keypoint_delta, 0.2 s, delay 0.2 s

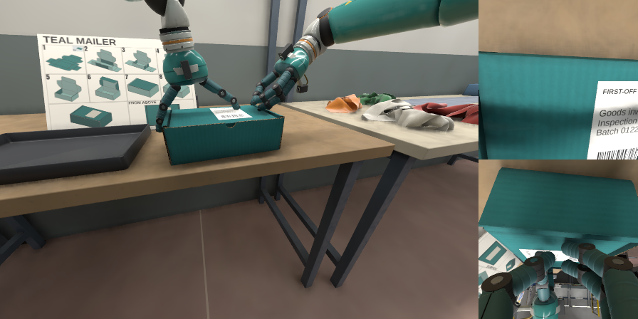R 48 59 426, -70 67 -25, 41 9 -91, 6, tips 0 -12 145, 12 12 147, -12 11 146. L -99 102 406, 12 98 16, 94 -17 31, 126, tips 0 99 128, 12 -98 132, -12 -96 132. Base. Head 0 28. Camera 962, 0 47 88, 100 0 0

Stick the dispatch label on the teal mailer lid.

R500504500499500504503501496t500500500i500508503m500500500 L515504465496505496494498498t500495504i500500500m500499499
